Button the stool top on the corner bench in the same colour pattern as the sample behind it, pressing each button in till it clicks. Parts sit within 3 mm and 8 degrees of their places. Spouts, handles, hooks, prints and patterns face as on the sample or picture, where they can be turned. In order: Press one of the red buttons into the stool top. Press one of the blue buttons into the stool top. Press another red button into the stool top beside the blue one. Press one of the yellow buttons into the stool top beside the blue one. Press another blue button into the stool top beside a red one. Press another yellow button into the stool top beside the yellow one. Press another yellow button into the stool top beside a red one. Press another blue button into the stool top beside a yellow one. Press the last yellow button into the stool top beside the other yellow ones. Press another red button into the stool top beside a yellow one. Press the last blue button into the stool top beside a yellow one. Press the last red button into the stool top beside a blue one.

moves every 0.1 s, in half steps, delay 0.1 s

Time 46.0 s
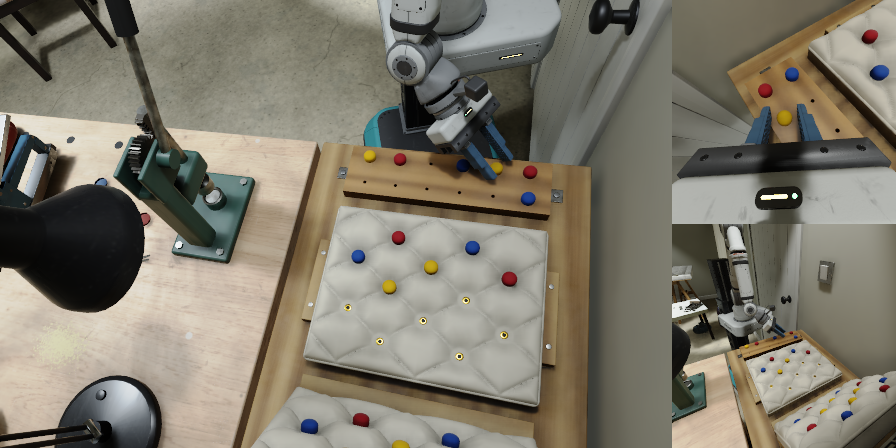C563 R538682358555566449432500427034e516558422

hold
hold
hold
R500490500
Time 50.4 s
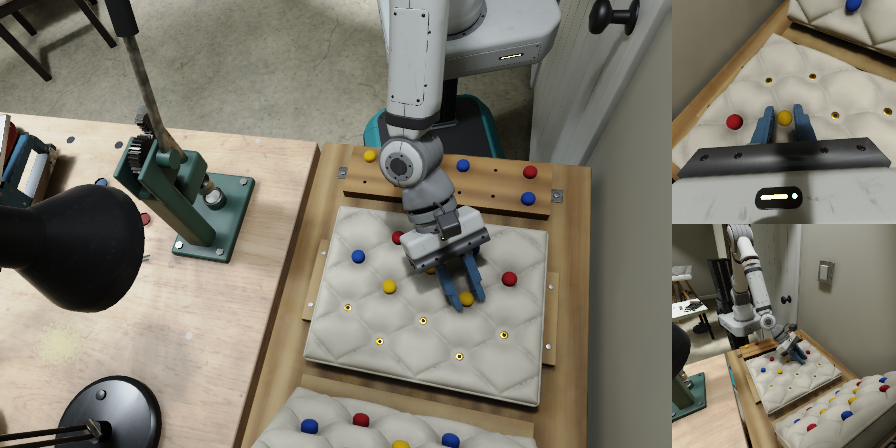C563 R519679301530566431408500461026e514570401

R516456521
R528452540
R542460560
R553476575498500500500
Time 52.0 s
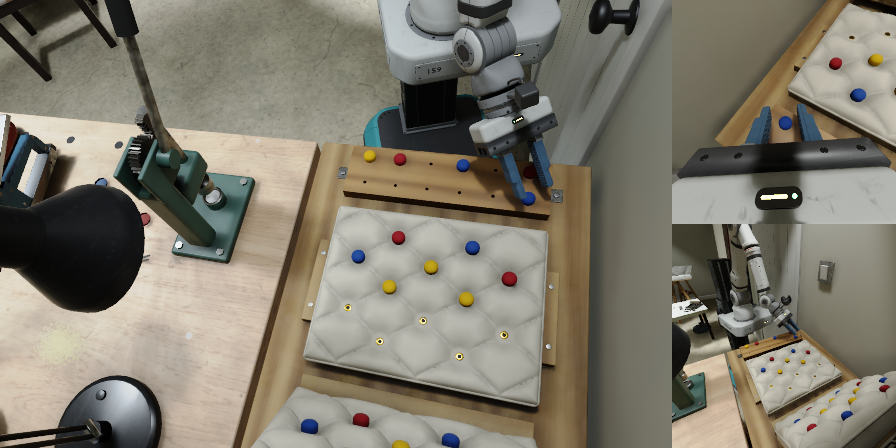C563 R548675342530564429408500461035e528555427

R500508500
R502518500
R502526500
R500528500
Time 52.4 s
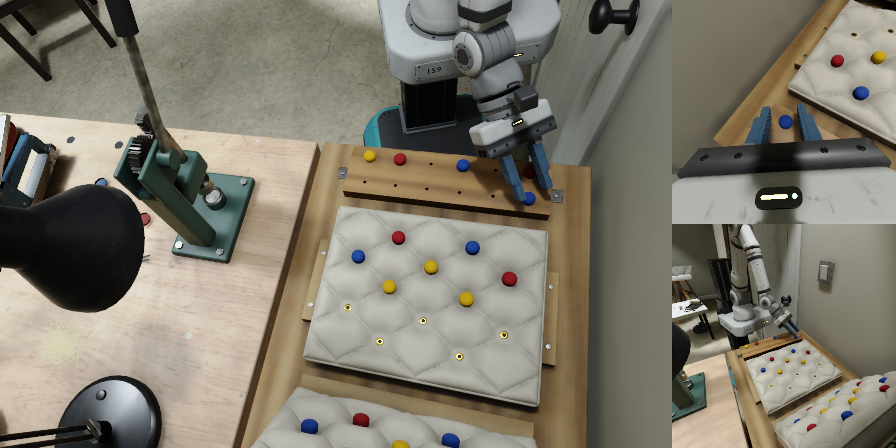C563 R549678342530564429408500461035e528557423

R500522500
R500514500
R500506500
hold
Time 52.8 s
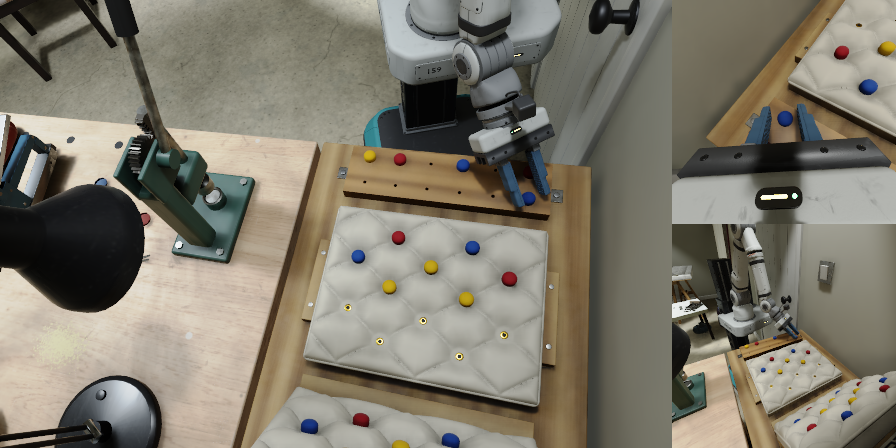C563 R549681342530564429408500461035e529558419

hold
R500500502500500500466
hold
R500500500
hold
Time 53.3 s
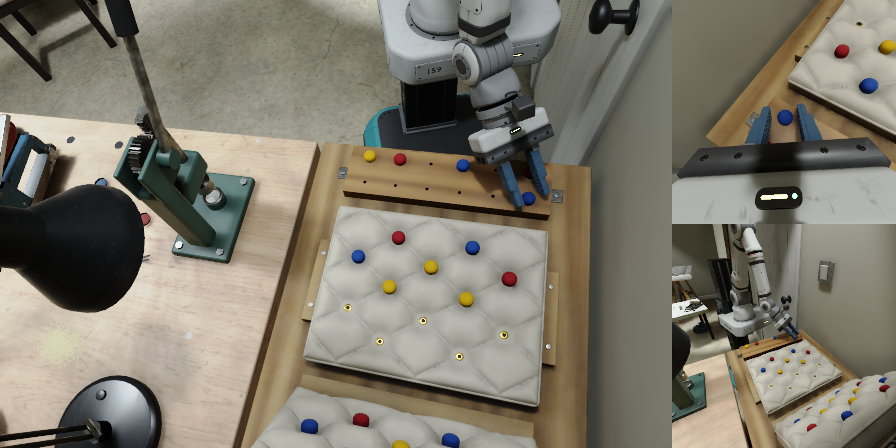C563 R549682342530564429408500461027e529558419

hold
hold
R500498500
R500484500
R500466498
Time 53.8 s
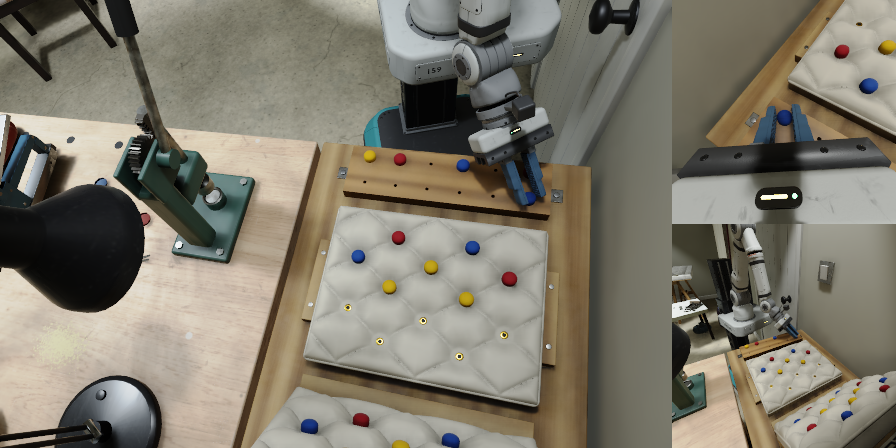C563 R549681342530564429408500461020e528558420

R497442492
R490430481
R477442452
R463466423
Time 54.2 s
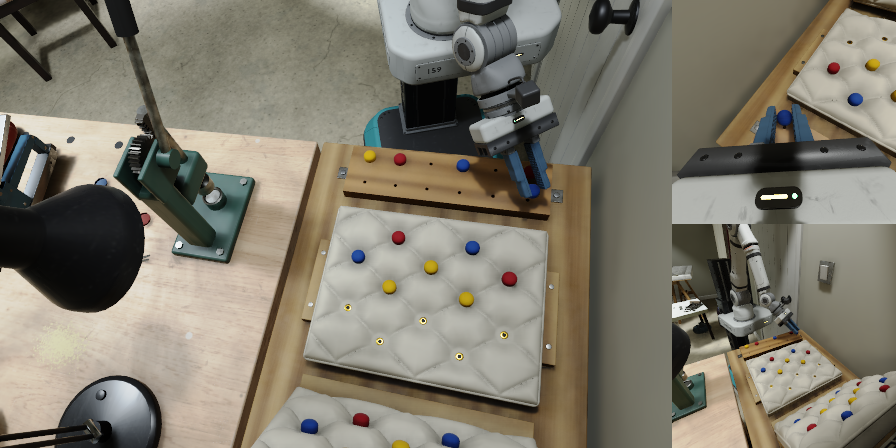C563 R547669339530564429408500461020e527554431

R455490404
R452498402
R453502404
R453504404
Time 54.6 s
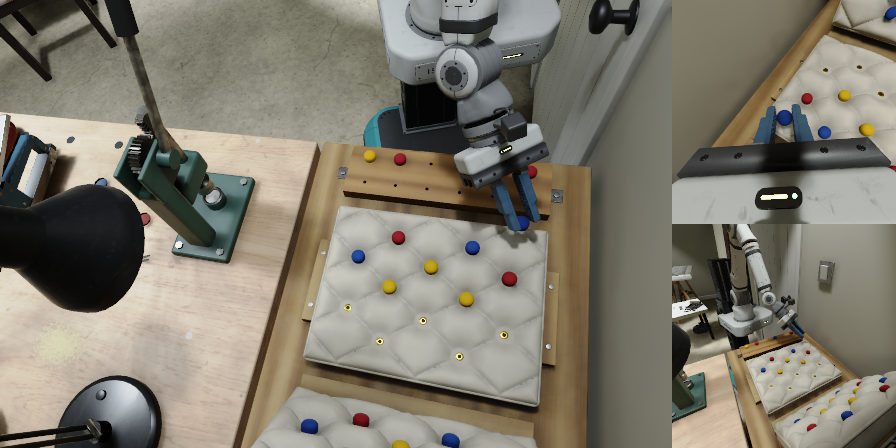C563 R538667320530564430408500460020e523559419

R455506408
R460506417
R470504437
R478502454
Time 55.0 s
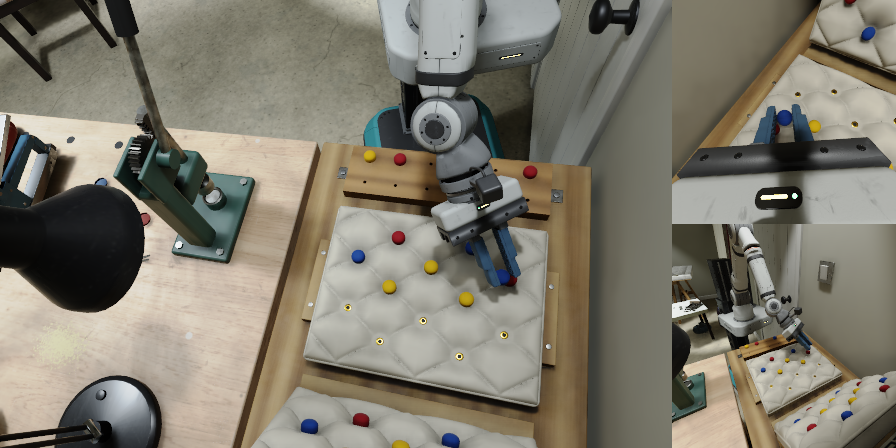C563 R529668302530564430408500460020e519565407

R488498477
R497498492
hold
hold
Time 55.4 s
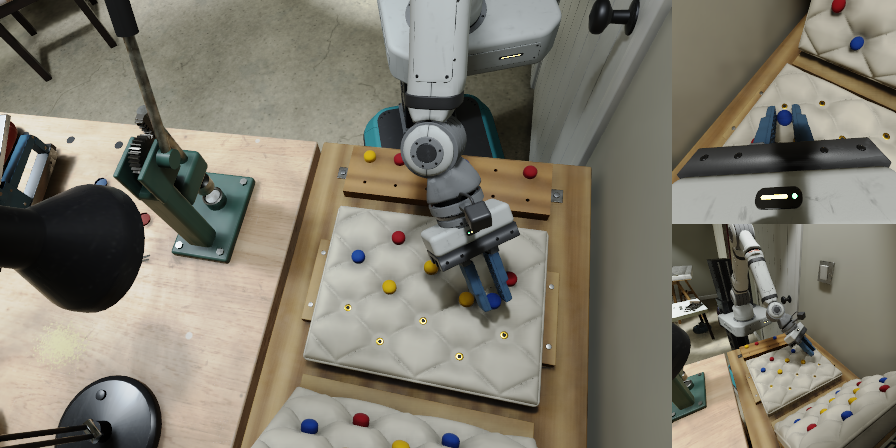C563 R527668297530564429408500461020e518567405

R507500487
R513502473
R520510458
R520520456
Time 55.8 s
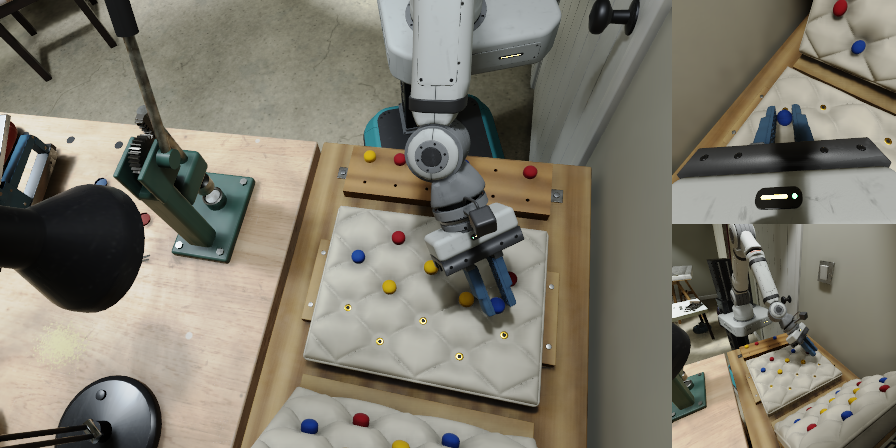C563 R529668293530564429408500461020e519569401

R513526471
R507528487
R500524498
R500522500
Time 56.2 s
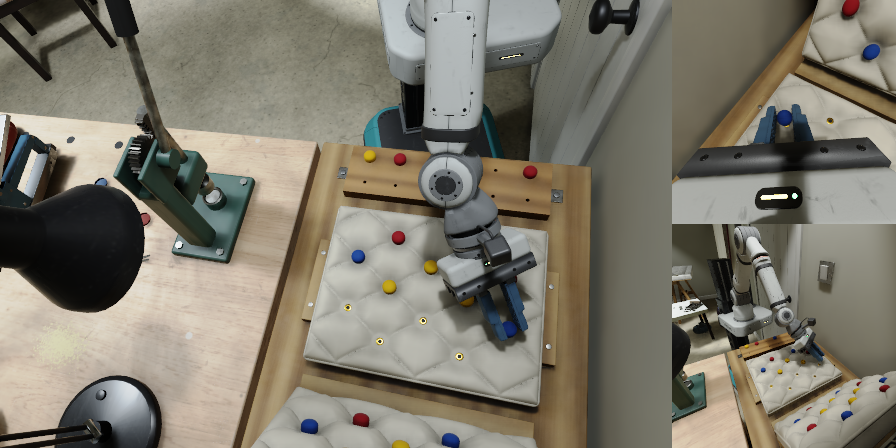C563 R532674288530564429408500461020e520573396

R500524500
R500526500
R500528500
R500526502
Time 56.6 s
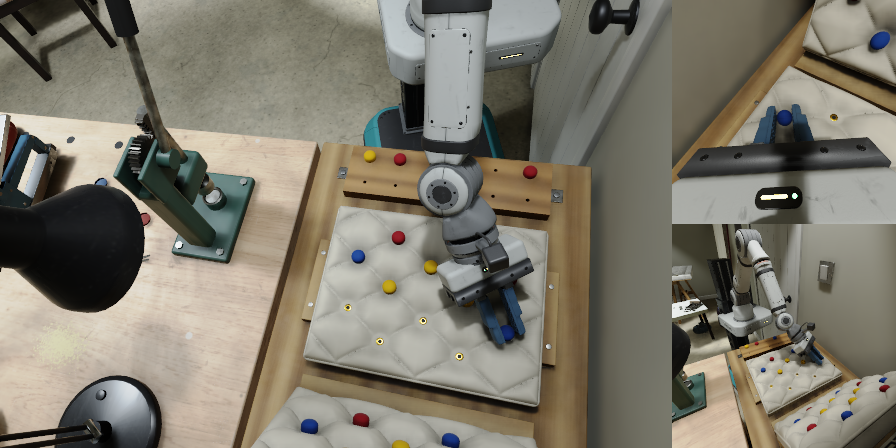C563 R531679288530564429408500461021e520575393

R500520502
R502520500
hold
hold
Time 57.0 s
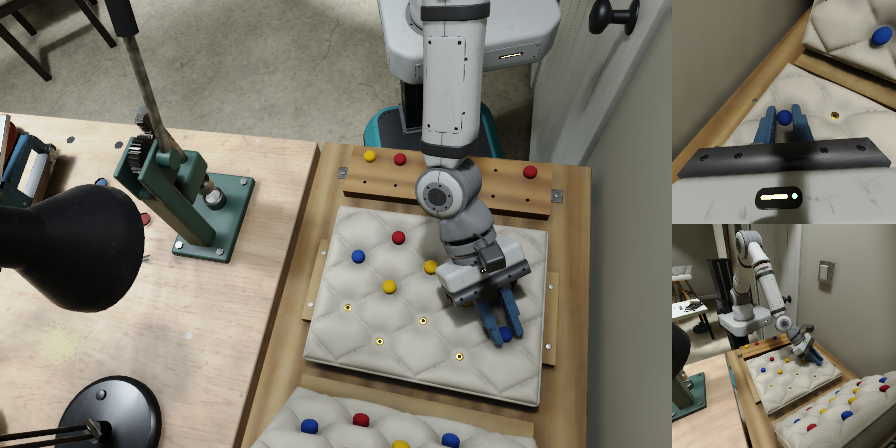C563 R531679288530563428408500461020e519576393

R502510500
R502500500504500502510
R502498500502500500505
hold
hold
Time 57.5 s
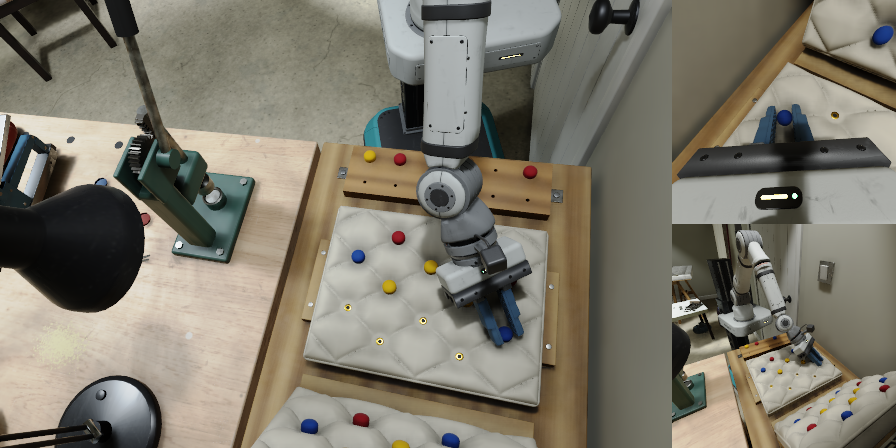C563 R531679288530563429408500461028e519575393

R498498500
R498484502
R495466509500500500509
R481456534
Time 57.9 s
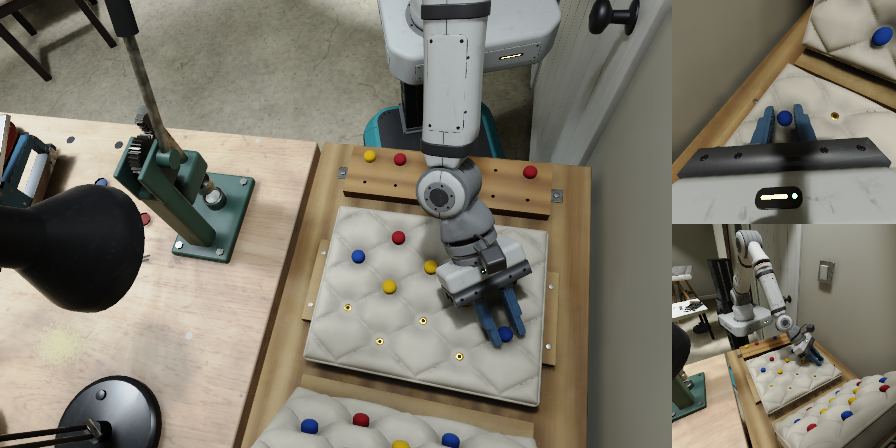C563 R531677288530564429408500461025e519574395

R467458559
R455468581502500500500
R448478591
R445488598
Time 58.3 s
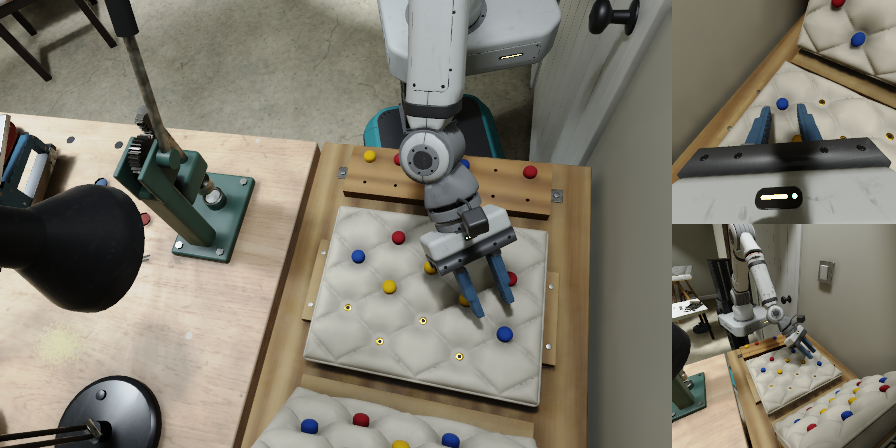C563 R524670301530564429408500461034e516565408

R445492598
R445496598
R445498598502500502500
R445500598
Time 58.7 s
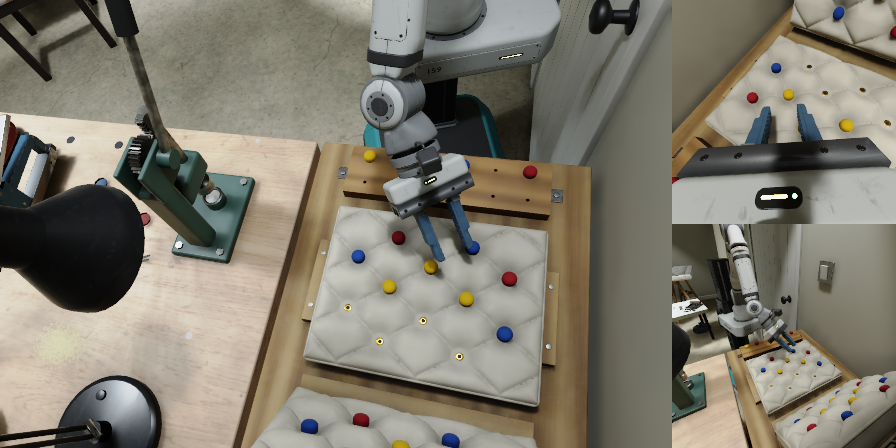C563 R512668322530564429408500461034e512559421

R445502598
R445506598
R445506598502500500500
R445508596
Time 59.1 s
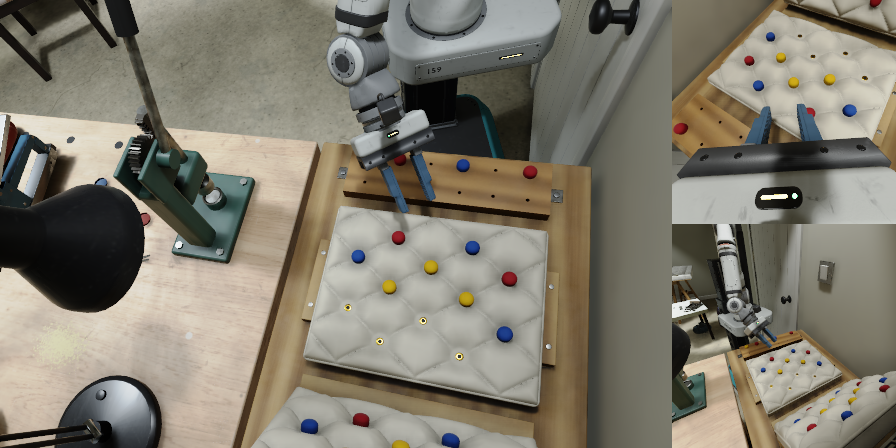C563 R500669342529565430408500461034e509555432

R445510596
R446516592
R452518583
R464522562
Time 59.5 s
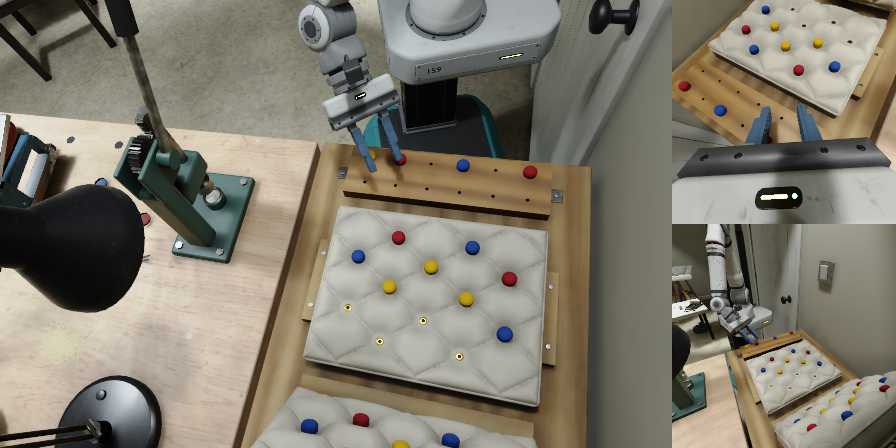C563 R489671362529565430408500461034e504554439

R478522540
R488516519
hold
hold
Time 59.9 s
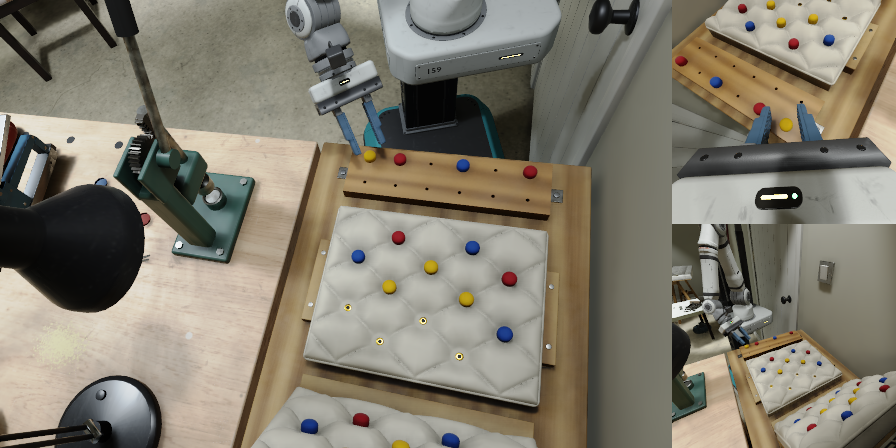C563 R485675369529565430408500461034e501555439

hold
R500510500
R500520500
R500526500
R500528502
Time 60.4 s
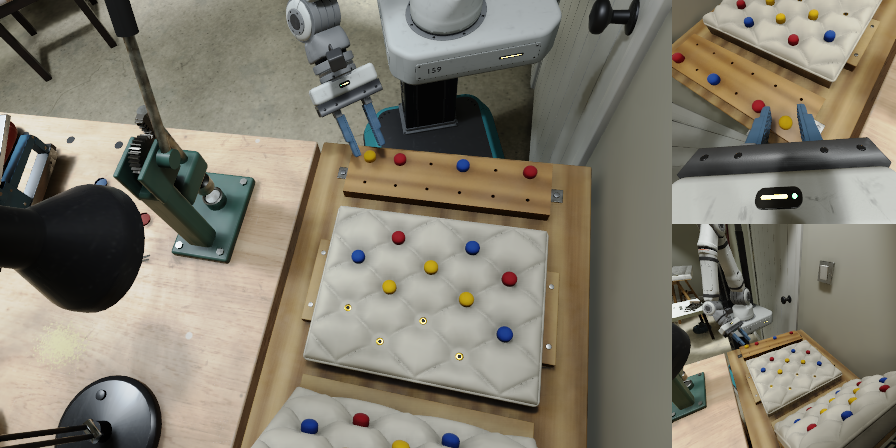C563 R485678369529566430408500461034e498556436

R500522502
R500516500
R500506500
hold
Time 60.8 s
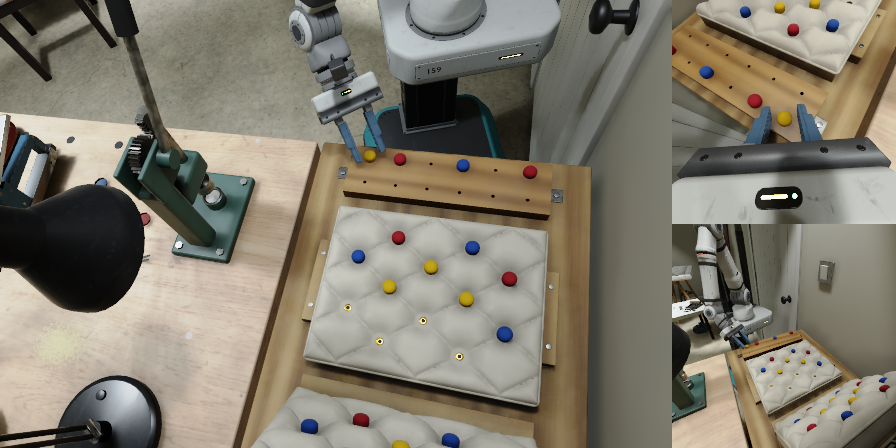C563 R485682369529566430408499461034e495558434

hold
R500500500500500500466
hold
hold
hold
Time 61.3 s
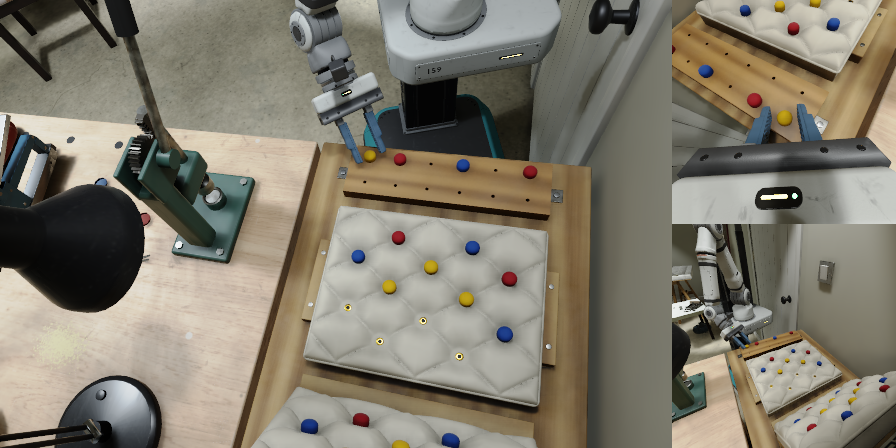C563 R485682369529566430408499461026e495558434

hold
hold
R500498500
R500486500
R500468500
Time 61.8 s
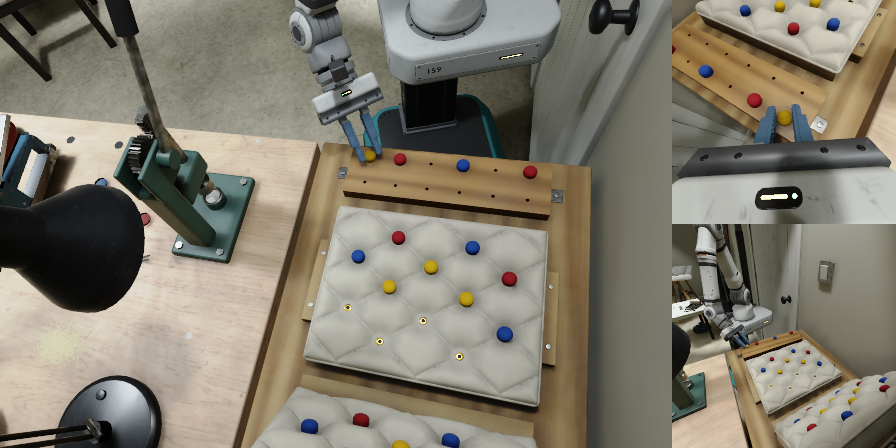C563 R485682369529566430408500461021e496558435

R502446496
R502434484
R510442455
R515460424
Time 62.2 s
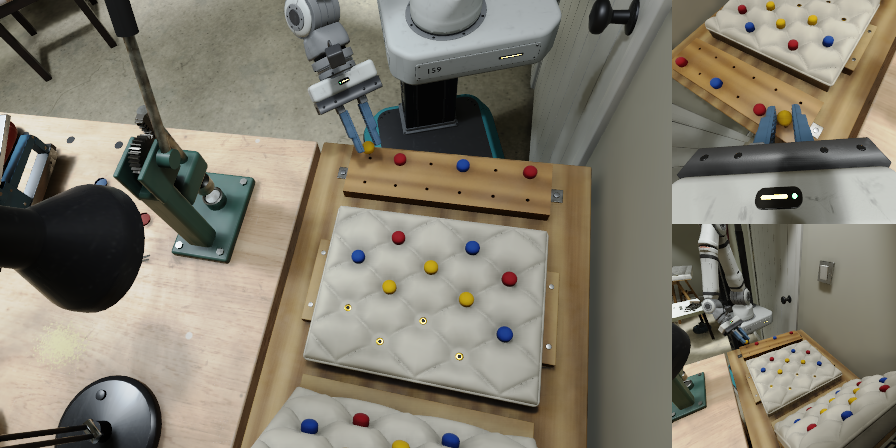C563 R485670367529566430408499461021e506553441

R519480406
R521492400500500500500
R521500400
R521502400500500500500
